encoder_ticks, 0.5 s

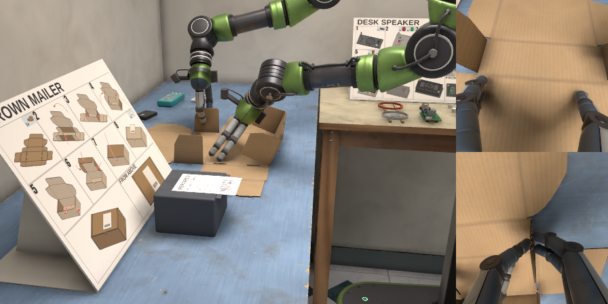R joints -3 36 40 41 -78 87, 648 -115 845, -5 0 -100, -4 -100 0, 1, tips 0 -8 145, 12 9 147, -12 10 147. L joints -19 4 77 41 -46 73, 579 22 817, 58 0 -81, -4 -100 -3, 126, tips 0 78 144, 12 -76 146, -12 -80 143. Torso joints 722. Base. Camera 431 1221 1252, 10 -93 -35, -99 -11 -1
2009,2463,2500,2518,1162,3041,1,0,-8,145,12,9,147,-12,10,147,1830,2091,2924,2514,1530,2874,126,0,78,144,12,-76,146,-12,-80,143,722,0,0,2048

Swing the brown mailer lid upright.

2009,2469,2490,2518,1164,3039,0,0,7,138,12,-1,142,-12,-2,142,1828,2097,2896,2512,1539,2867,120,0,72,146,12,-72,147,-12,-72,147,721,0,0,2048
